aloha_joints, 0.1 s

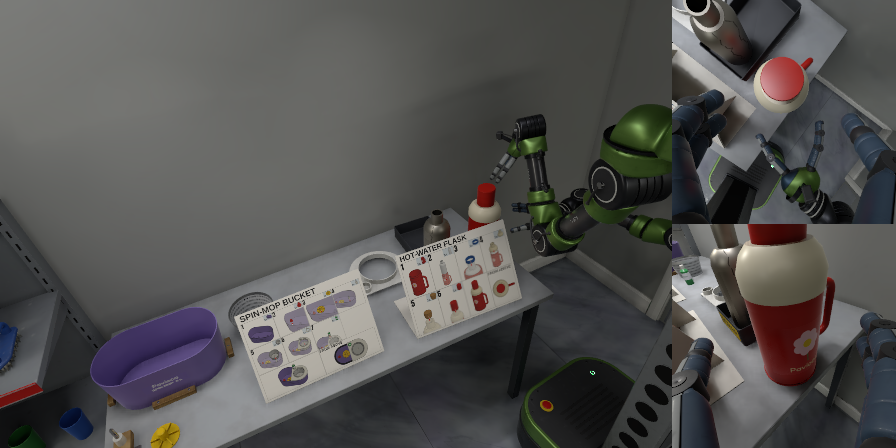R joints -3 -6 95 79 -79 10, 537 -4 179, 73 64 -24, 66 -75 0, 126, tips 0 -75 146, 12 74 147, -12 74 147. L joints -21 26 121 14 -103 135, 581 47 395, 36 17 -92, 42 -91 -1, 105, tips 0 62 145, 12 -60 147, -12 -60 147. Torso joints 633. Base. Camera -336 1094 1205, 74 -31 -60, -47 -87 -14
[-0.363, 0.452, 2.116, 0.237, -1.800, 2.360, 0.83, 0.000, 0.062, 0.145, 0.012, -0.060, 0.147, -0.012, -0.060, 0.147, -0.061, -0.105, 1.658, 1.381, -1.375, 0.172, 1.00, 0.000, -0.075, 0.146, 0.012, 0.074, 0.147, -0.012, 0.074, 0.147, 0.633, 0.000, 0.000, 0.000]

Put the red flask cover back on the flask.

done
